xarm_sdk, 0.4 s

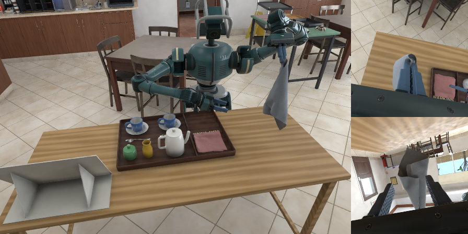R 449 24 208, 11 95 -29, -99 11 0, 61. L 455 273 455, 64 7 -77, 11 -99 0, 2. Base. Camera 1503 -220 863, -83 -1 -56, 1 100 -4
right.set_servo_cartesian([448.5, 23.7, 208.4, -179.9, 72.9, -96.3])
right.set_gripper_position(473)
left.set_servo_cartesian([455.2, 272.6, 454.7, -179.8, -40.0, 6.0])
left.set_gripper_position(14)
base.move(0.0, 0.0, 0.0)

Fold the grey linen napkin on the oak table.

right.set_servo_cartesian([448.5, 23.5, 208.3, -179.7, 72.8, -96.1])
left.set_servo_cartesian([452.2, 276.6, 454.9, -179.9, -39.9, -6.6])
left.set_gripper_position(34)
base.move(-0.1, 0.2, 0.0)
